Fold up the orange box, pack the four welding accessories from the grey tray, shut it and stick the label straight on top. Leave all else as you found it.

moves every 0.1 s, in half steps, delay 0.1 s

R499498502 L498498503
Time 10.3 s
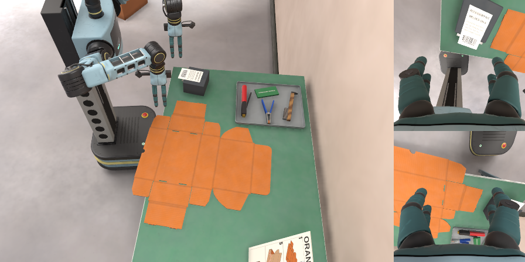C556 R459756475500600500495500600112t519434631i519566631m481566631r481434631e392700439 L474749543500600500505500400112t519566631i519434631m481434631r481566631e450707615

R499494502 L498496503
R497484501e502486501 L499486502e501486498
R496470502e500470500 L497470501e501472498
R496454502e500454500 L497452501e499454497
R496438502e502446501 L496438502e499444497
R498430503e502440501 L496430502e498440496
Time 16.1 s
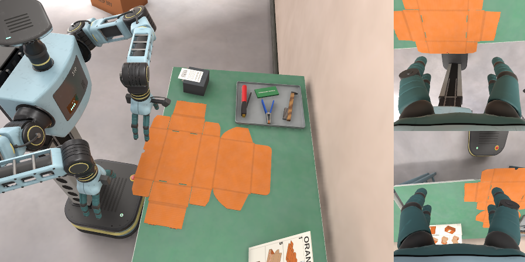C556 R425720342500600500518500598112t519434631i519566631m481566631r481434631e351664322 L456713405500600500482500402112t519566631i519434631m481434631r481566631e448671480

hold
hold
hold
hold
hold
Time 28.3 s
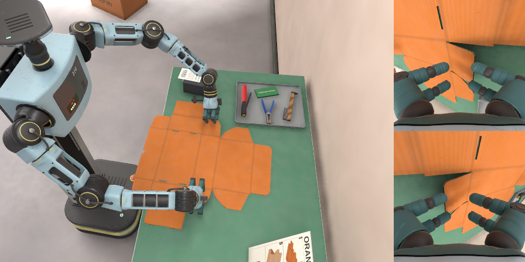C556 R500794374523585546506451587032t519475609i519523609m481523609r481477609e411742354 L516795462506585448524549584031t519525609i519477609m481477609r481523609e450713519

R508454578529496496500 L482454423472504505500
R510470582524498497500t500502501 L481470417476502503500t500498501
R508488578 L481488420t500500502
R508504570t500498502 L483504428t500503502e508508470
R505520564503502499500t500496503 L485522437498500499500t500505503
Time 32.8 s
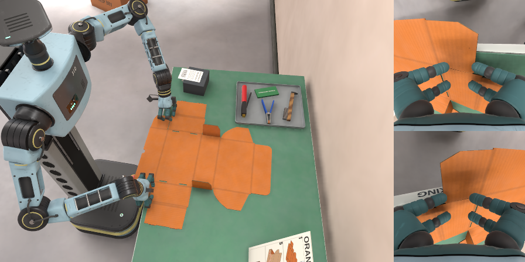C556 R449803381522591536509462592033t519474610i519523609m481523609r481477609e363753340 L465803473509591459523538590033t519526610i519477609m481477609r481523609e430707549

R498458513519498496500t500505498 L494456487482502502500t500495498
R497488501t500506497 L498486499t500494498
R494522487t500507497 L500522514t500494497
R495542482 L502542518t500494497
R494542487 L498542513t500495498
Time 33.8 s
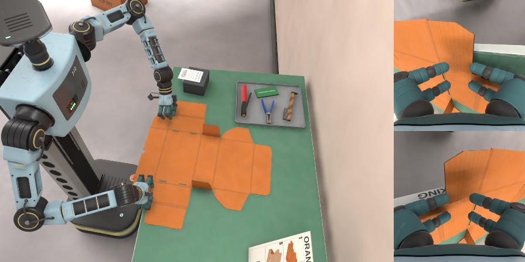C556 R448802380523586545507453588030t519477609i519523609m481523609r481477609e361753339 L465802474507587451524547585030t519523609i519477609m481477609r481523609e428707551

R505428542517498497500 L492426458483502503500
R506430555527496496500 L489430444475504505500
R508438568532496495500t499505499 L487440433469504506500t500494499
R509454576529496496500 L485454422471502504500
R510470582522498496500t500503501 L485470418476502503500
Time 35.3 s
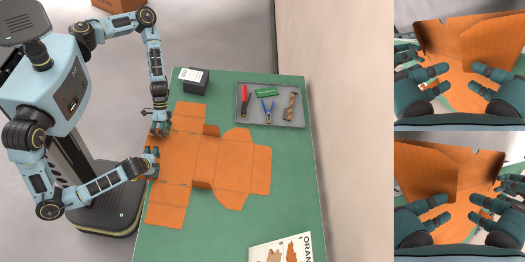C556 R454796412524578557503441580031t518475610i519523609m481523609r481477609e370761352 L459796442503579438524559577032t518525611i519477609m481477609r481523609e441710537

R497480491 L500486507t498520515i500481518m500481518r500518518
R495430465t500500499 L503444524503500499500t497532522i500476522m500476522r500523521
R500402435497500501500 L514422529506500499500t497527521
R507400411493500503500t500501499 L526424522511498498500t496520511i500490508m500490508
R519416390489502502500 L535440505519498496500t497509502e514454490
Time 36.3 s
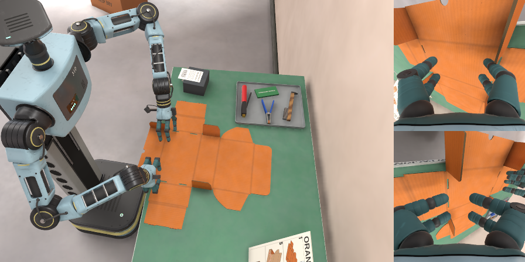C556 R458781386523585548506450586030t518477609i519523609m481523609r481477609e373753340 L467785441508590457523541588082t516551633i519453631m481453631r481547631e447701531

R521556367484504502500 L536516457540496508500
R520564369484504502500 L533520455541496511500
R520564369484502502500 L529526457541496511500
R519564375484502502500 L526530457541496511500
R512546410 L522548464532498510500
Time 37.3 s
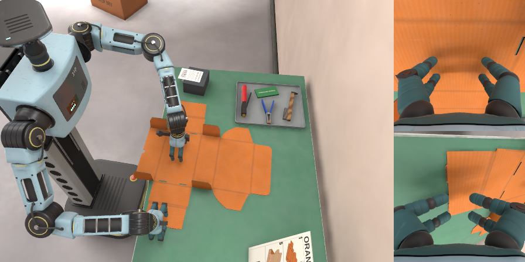C556 R464798348522591535509463592030t518477609i519523609m481523609r481477609e375747333 L478799428500600500517500598078t518547631i519453631m481453631r481547631e455708492

L497518501
L499512502
hold
R502500501 Lm500499500
Lt500499500i500499500
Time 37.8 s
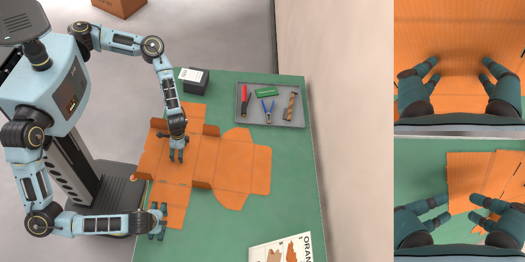C556 R464797348522591534509463592030t518477609i519523609m481523609r481477609e375747333 L478802428500600500517500598078t518548631i519454631m481454631r481547631e455710491

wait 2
Lt500498500
R502500501 Lm500498501r500500501
R503500502
Li500499501
hold
Lt500499501m500498500
Li500499500
hold
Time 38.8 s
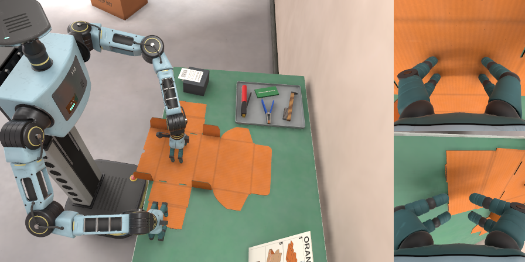C556 R464798348522591534509463592030t518477609i519523609m481523609r481477609e376747333 L478802428501600499517500598077t518547631i519453631m481454631r481547631e455710491

Lm500497500
R501506503
R501520503
R499532504
R501540506
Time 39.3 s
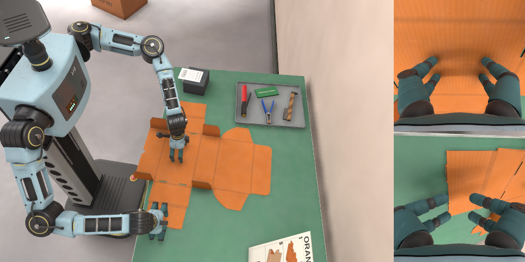C556 R464799348522591534509463592030t518477609i519523609m481523609r481477609e376747334 L478802428500600500517500598077t518547631i519453631m481454631r481547631e455710491

R502536508 Li500498500
R501524513
R502510516
R502504518 Lm500496500
R503496517 Lr500500499
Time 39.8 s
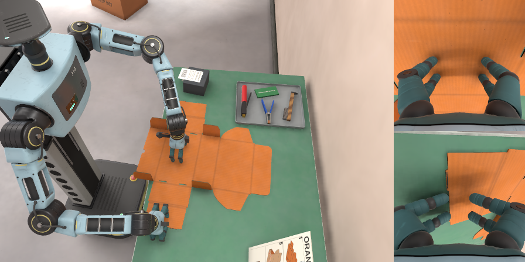C556 R465804349522591534509463592030t518477609i519523609m481523609r481477609e376749335 L478802428500600500517500598077t518547631i519453631m481454631r481547631e455710491

R503486514503500499500 Lt501500500
R502474511508498498500e501502503
R502460511513498499500
R502450516517498497500t500503499 Lm500496499
R503440521519496496500
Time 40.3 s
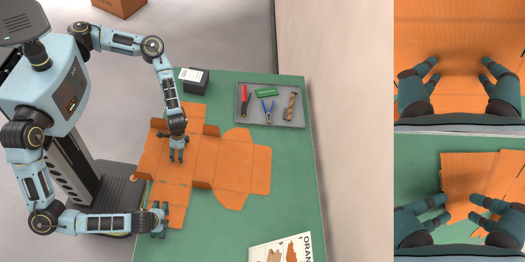C556 R465802351523590537509460591032t518474610i519523609m481523609r481477609e376749336 L478802428500600500518500598078t519547631i519453631m481454631r481547631e455710491

R504438529522496496500t500504498 Lr500500501
R506438538522496496500t500505498 Lt500499500m500499500
R503472521 Lm500502500
R498532484502500501500t500505499 Lm500503501
R494574462492502502500
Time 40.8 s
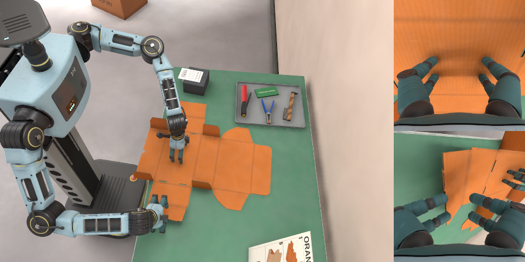C556 R465790355524584548505449586030t518476608i519523609m481523609r481477609e376748335 L478802428500600500518500598078t519547631i519453631m481450631r481547631e455710491

R493586464 Lt499499500
R496564485t500502501
R499536504 Lr500501500
R502510516t500498501 Lm500502500
R503490517
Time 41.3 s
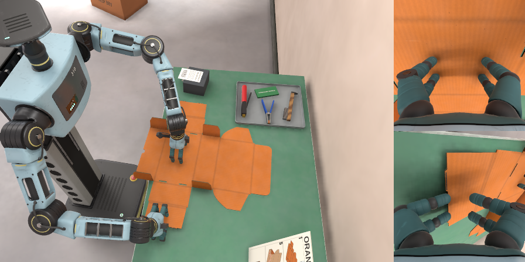C556 R465803350523586545506452588027t518479609i519523609m481523609r481477609e376749336 L478802428500600500518500598078t518547631i519453631m481452631r481546631e455710491

R503472517t500499500 Lm500502500
R503458517e499500497 Lm500502500
R503444524506500499500e501500498 Le498500492
R507428536511498498500t500503499 Lt500499501
R508420553521498497500t500504499
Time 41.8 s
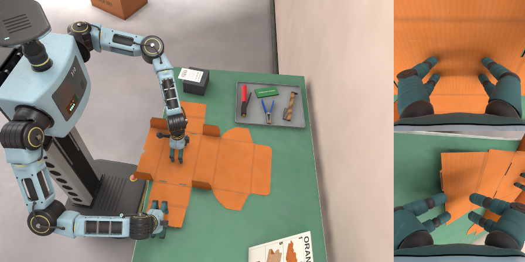C556 R465798351523586545506453588032t518474610i519523609m481523609r481477609e376749335 L478802428500600500518500598078t518547631i519453631m481452631r481547631e455710491

R510422572529496496500t500505499 Lr500501501
R514436587529496496500
R515452599525496495500 Lm500502501
R513470588518498498500
R508486560 Li500497501r500501500
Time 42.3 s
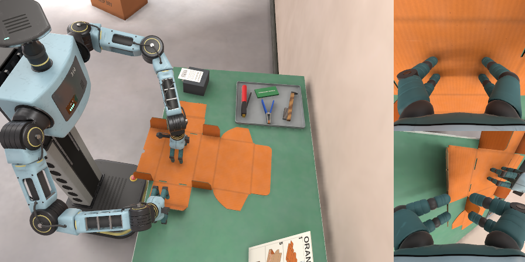C556 R467783363524578557503441580026t518480607i519523609m481523609r481477609e378749336 L478802428500600500518500598078t518547631i519453631m481453631r481547631e455709490

R503494531t501497502
Lm500502500
R500500507501500498500t500496502 Lt501499500i500498500
Rt500496502 Li500499500r500500499
Lt500496500i500506500m500506500r500494500
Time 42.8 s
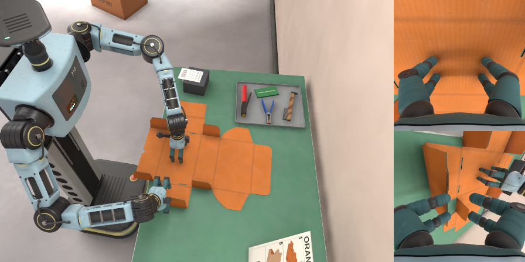C556 R468781371524576561502437577027t519480608i519523609m481523609r481477609e379751338 L478801428500600500518500598078t518547631i519453632m481454631r481546631e455709490

Rt500496503 Lt500493500i500510500m500510500r500490500
Rt500496503 Lt500495500i500508500m500508500r500492500
R502506516t499495503 Lt500496500i500506500m500504500r500496500
R505510542 Lt500499500i500503500m500501500r500499500
R509522569497500501500 Li500502500
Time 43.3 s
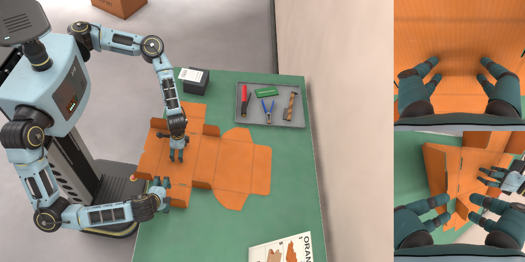C556 R468781371524576561502437578028t519479608i519523609m481523609r481477609e379751338 L478802428500600500517500598074t519545631i519455631m481457631r481543631e455709490

R514540587489502502500t500494503e518522538 Lt500500501i500501500m500499500r500501500
R510542567477504506500e522516532
R504520512465506513500 Li500500501m500498500r500502500
R495506451458506520500 Lt500501500
R485524403453506526500
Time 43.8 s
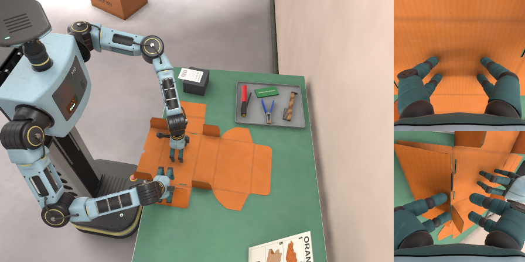C556 R470787382522582553505445583033t519474611i519523609m481523609r481477609e383753343 L478802428500600500517500598074t518545631i519455631m481457631r481544631e455709490

R487546397451506530500i500495500m500495500r500505500 Li500499500
R490554426450504531500r500501500 Lm500498500r500501500
R496544463456504526500i500495500m500495500
R499526487470502516500i500495500m500495500r500498500
Ri500495500m500495500
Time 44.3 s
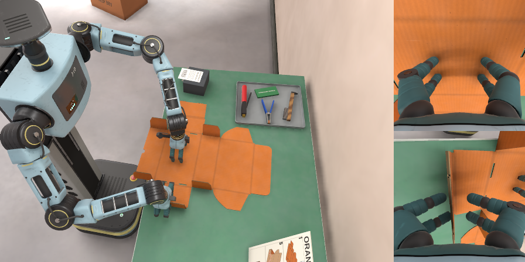C556 R467794366507597524516475596029t519473611i519518609m481518609r481479609e389748340 L478802428500600500517500598074t518546631i519455631m481456631r481545631e455709490

R499504502493500503500i500495500m500495500
Ri500495500m500495500
R501500503i500495500m500495500
Ri500495500m500495500
Ri500495500m500495500
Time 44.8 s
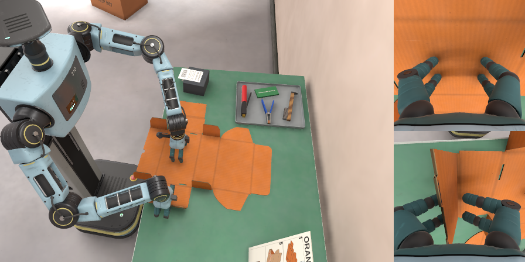C556 R467795365503598517517482597022t519473611i519512609m481512609r481477609e391748340 L478802428500600500517500598074t518545631i519455631m481456631r481545631e455709490

Ri500495500m500495500
Ri500497500m500497500
Rt500503499i500498498m500498498r500505498
Rt500508496i500494494m500494494r500511494
Rt500512493i500489489m500489489r500516490
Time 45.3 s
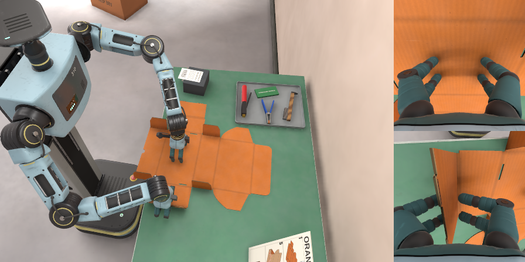C556 R468795365503598517517482597017t519473611i519506609m481506609r481478609e391748340 L478802428500600500517500598074t518545631i519455631m481456631r481545631e455709490

Rt500510494i500489490m500489490r500514491
Rt500508494i500488493m500488493r500513493
Rt500505496i500490496m500490496
hold
Ri500491494m500491494r500514492
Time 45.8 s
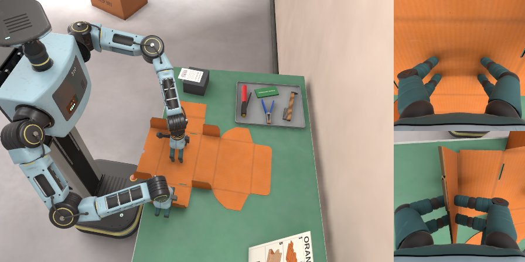C556 R468795365503598517518482597000t519484607i519498604m481498604r481485606e391748340 L478802428500600500517500598074t518545631i519455631m481456631r481545631e455709490

R501492503i500492493m500491493
R499474504i500492492r500515490
R501454510m500492492
R501438517
R504432527
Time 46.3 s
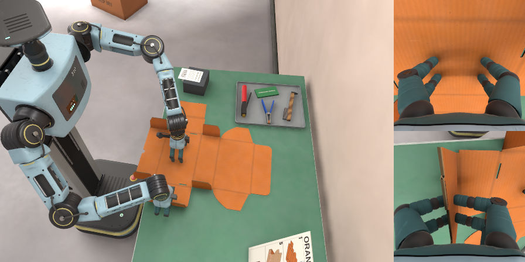C556 R468792366504598517518482597000t519484607i519498605m481498605r481485607e391747340 L478802428500600500517500599074t518545631i519455631m481456631r481545631e455709490

R504428537t500504497
R507434543m500491491e533480501
R507440548e536476500
R506452545e533476498
R504464537e526478498
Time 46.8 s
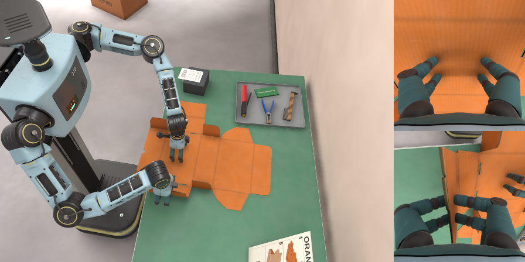C556 R469780372504598517518483597000t519484607i519498605m481498605r481485607e396744340 L478802428500600500517500598074t518545631i519455631m481456631r481545631e455709490

R503480524t500502498i500495495m500495495r500509495e517484497
R501492510t500501500i500499500m500499500r500501500e509488494
R498500496t500498500i500502500m500502500r500498500e500494493
R496504485t500496500i500504499m500504499r500496499
R496500481t500492502i500513500m500513500r500492501
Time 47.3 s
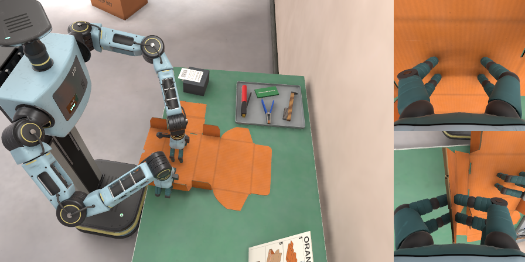C556 R469776377503598517517483597000t519483607i519499607m481499607r481483608e399742339 L478802428500600500517500598074t518545631i519455631m481456631r481545631e455709490

R495494482t500491504i500522501m500522501r500491502
R491482489t500495502i500520503m500520503r500491503
R480466501t500501500r500496502e495482479
R459464521503500502500t500504499i500497502m500497502r500504500e488474468
R432480548513502506500t500504499i500496501m500496501r500504499e474478463
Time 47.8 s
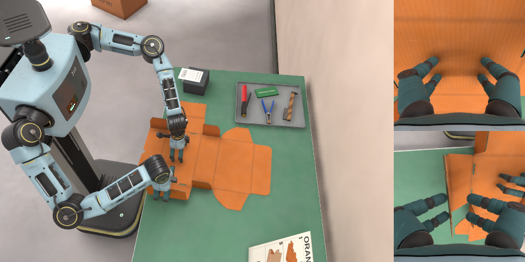C556 R468774374503598517517482597029t519475610i519520608m481520608r481474610e398740337 L478802428500600500517500598074t518545631i519455631m481456631r481545631e455709490

R409500571521502512500t500505500e458498469
R393514585526502515500t500505500i500495500m500495500r500506499
R389520590530502516500t500505500i500495500m500495500
R388522591530504516500t500499500i500495500m500495500r500505500
R387526590530504516500i500495500m500495500r500499500
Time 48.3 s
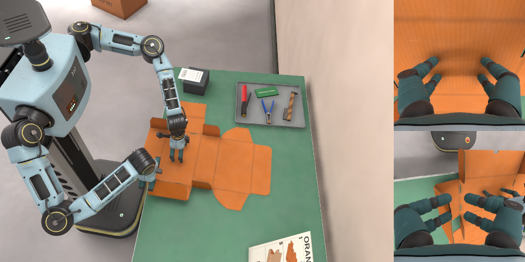C556 R452773386499596529519472594016t519482609i519514609m481514609r481480609e390740331 L478802428500600500517500598074t518545631i519455631m481456631r481545631e455709490

R385532585532504517500i500495500m500495500e426532503
R387546571532502517500i500495500m500495500e411530503
R389566553532502517500i500495500m500495500
R406570533526502515500t500502499i500498499m500498499r500503499
R437552518518502509500t500507496i500493494m500493494r500510495
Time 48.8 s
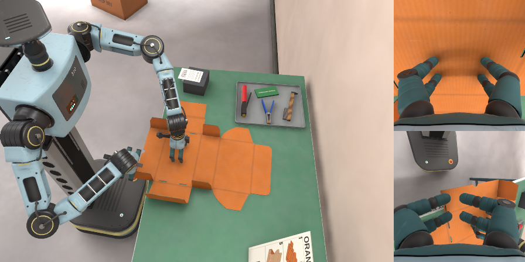C556 R430780402490587548525456586011t519480609i519507609m481507609r481480609e374745331 L478802428500600500517500598074t518545631i519455631m481456631r481545631e455709490

Rt500505500i500498500m500498500r500505500
Rt500504501r500504501
Rt500503502r500503502
Rt500504501r500504501
Rt500505500r500505500
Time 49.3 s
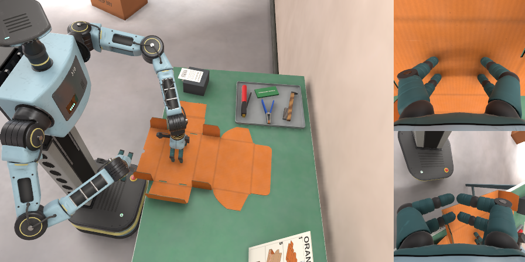C556 R422787404487583555528450582002t519486609i519504609m481504609r481486609e367745330 L478802428500600500517500599074t518545631i519455631m481456631r481545631e455709490

R501512503t500505500r500505500
R501536503t500505500r500505500
R506560502t500505500r500505500
R514572500
R524554497t500502498i500496498m500497498r500503498
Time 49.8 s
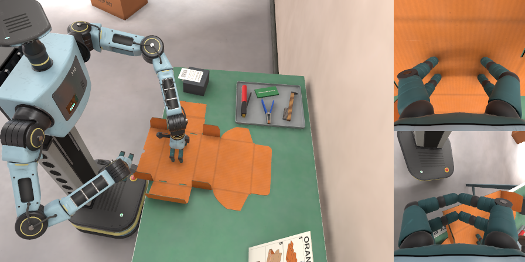C556 R422791404487583555528450582000t519492610i519505610m481505610r481492610e366746331 L478802428500600500517500599074t518545631i519455631m481456631r481545631e455709490

R532516495
R539474495
R547446495r500503498
R558436496i500498498r500503498
R574436494
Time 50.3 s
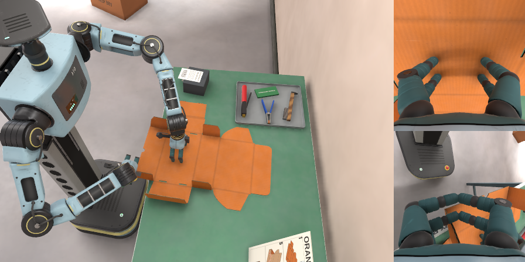C556 R428794403487583555528450582000t519492609i519504609m481505609r481492610e370748333 L478802428500600500517500599075t518545631i519455631m481455631r481545631e455709490

R588444494
R599456492t500501499r500503498
R605474491i500498498r500502498
R602492491m500498498
R592508492
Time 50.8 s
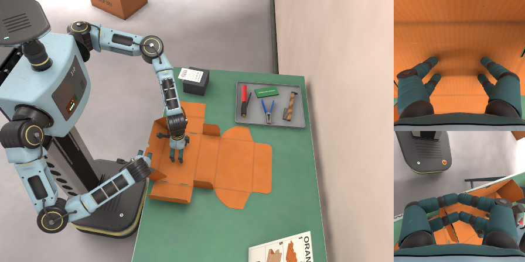C556 R444783401488583555528450582000t519492609i519505609m481505609r481493608e384748337 L478802428500600500517500599076t518546631i519454631m481455631r481545631e455709490

R577518494r500500501
R563506492499500494500r500499501
R556470492496500481500i500499499
R565448489495500468500t500501499m500498498
R587452486495500458500
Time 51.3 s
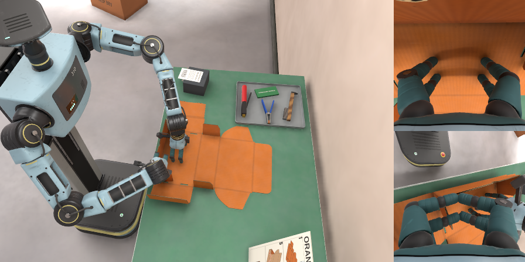C556 R459784399489584554526450583000t519492609i519505609m481506610r481493607e395747342 L478802428500600500517500599076t518546631i519454631m481455631r481545631e455709490

R606472482494500455500
R618490478493500457500m500498498
R625498475491500456500
R628502475491502456500
R627502477492502454500
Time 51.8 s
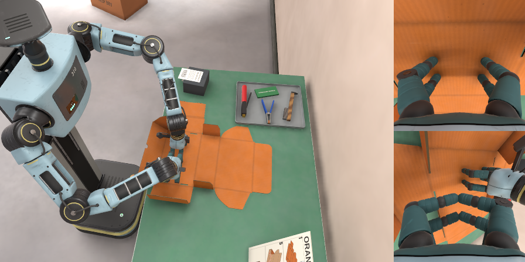C556 R479778395513585550512448585000t519492609i519505609m481506609r481492608e401743343 L478802428500600500517500599076t518546631i519454631m481455631r481545631e455709490

R627502477492502454500
R627506477492502454500
R627512477491502456500
R624524477491502456500
R621538478491502456500
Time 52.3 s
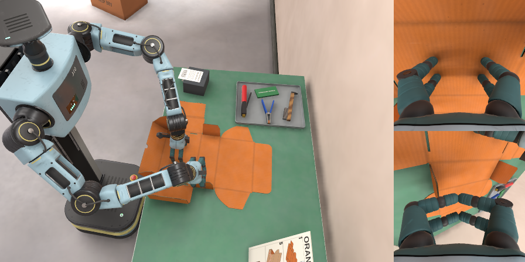C556 R505779390537580547497451587000t519492609i519505609m481506609r481492608e410740349 L478802428500600500517500599076t518546631i519454631m481455631r481545631e455709490

R602554481493502459500
R565568489495502472500
R527578496
R494580501
R478560504
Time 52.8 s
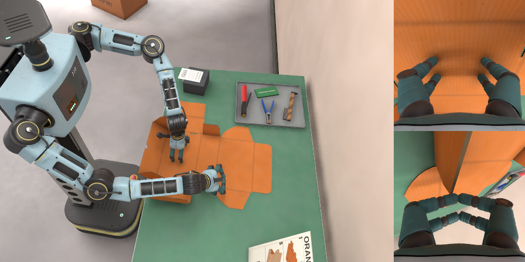C556 R523789387554572544486456589000t519492609i519505609m481506609r481492608e417738359 L478802428500600500517500599076t518546631i519454631m481455631r481545631e455709490

R468518505m500498498
R461476508e459530468
R449450511t500504497i500494495m500493495r500506497
R434440516t500508493i500489490m500488490r500511492
R420440519t500510491i500487488m500486487r500513489
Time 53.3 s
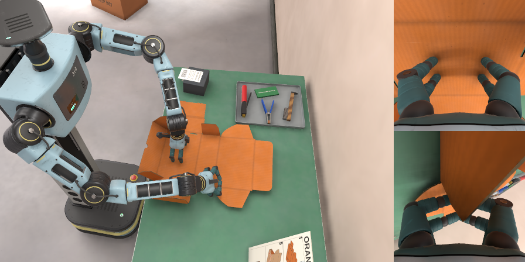C556 R518792388555571543486457589000t519491609i519504608m481505609r481493608e412743356 L478802428500600500517500598076t519546631i519454631m481454631r481545631e455709490

R408450522m500488487r500511489
R398464526t500506494i500493493m500491491r500507493
R396480526t500502498i500498498m500496496r500502498
R398496526t500498501i500503501m500502500r500497501
R408510522t500498501i500503501r500497501
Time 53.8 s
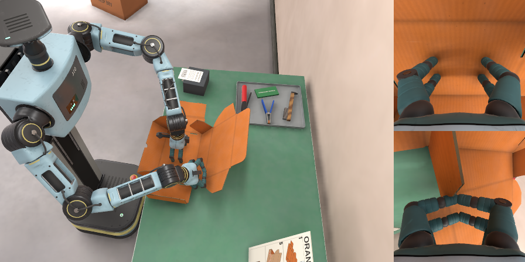C556 R502781391556571542487458590000t519492607i519503606m481504608r481493606e398747346 L478802428500600500517500598076t519546631i519454631m481454631r481545631e455709490

R423520518
R443522513t500503498i500496497m500495496r500504497
R468516508t500507495i500490492m500489491r500510493
R488510504t500508494i500487489m500487488r500513490
Ri500488491m500488490r500512492
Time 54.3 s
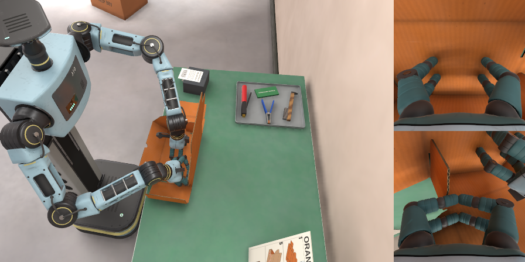C556 R488783394556571542487457589000t519493606i519504606m481504607r481493606e388750341 L478802428500600500517500598076t518546631i519454631m481454631r481545631e455709490

Rt500507496i500488491m500488490r500512492
R499504502500500500500
Rt500508496i500488491m500487490r500512492
Ri500487491
hold
Rt500507495i500487490
Rt500504498i500492494m500492493r500507495 L499492504r500501500
Rt500500499i500497497m500497496r500502498 L499464504t500498500i500502500r500500499
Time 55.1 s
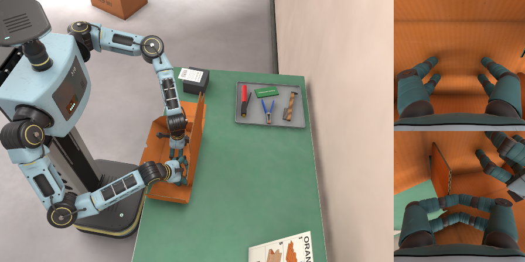C556 R488783394556571543487457589000t519494607i519504607m481504608r481494607e387750341 L478802428500600500517500598076t518546631i519454631m481454631r481545631e455709490

Rt500497501i500501500m500501499r500498500 L496436507494500498500t500491491i500514485m500515485r500485485
Ri500501500r500498500 L491416511485502497500t500486484i500515484m500516483r500483482
Rt500499500i500498498m500498497r500501498 L484412516475502498500t500485483i500515483m500515483r500485484
Rt500503498i500492493m500492493r500508494 L482414519471502497500t500489487i500510488m500509488r500491488e498450590
Rt500505496i500488489m500488489r500512490 L479418524468502498500t500491492i500508492m500508492r500493493
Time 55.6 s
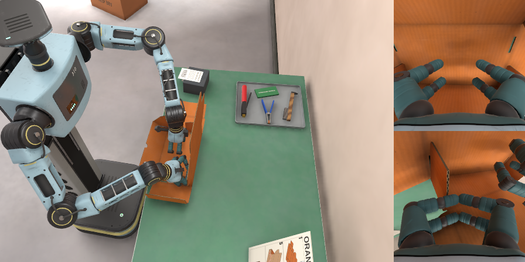C556 R488783394555572542487457589000t519493606i519506607m481505608r481492607e387750341 L477791429501600494518506598048t518532618i519468617m481469617r481530616e456703498

Rt500505496i500490490m500489490 L471424529468504498500t500497499i500505498m500506498r500494497
Rt500503498i500493494m500492493r500507494 L462432535468504498500t500491496i500514493m500514493r500487493
Rt500505497i500490492m500490491r500510492 L454442544468504498500t500498498i500502498m500502499r500499499
Rm500489491 L448450549468502498500t500500498m500499499
Rt500506498i500489492m500488491 L444458554468502498500t500502500
